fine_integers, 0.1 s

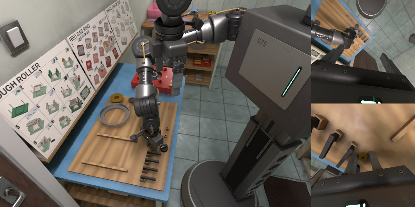R 476 -137 24, 0 0 -100, 39 -92 0, 36. L 455 -47 487, 0 0 -100, 0 100 0, 110. Base. Camera 621 331 779, -24 -69 -69, -94 33 0
47564,-13728,2351,30772,6229,-47,3625,45468,-4723,48678,6,-31410,-13,11000,0,0,0

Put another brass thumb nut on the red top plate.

47574,-13728,2325,30774,6223,-43,25,45475,-4723,48674,6,-31410,-11,11000,-4,-9,3
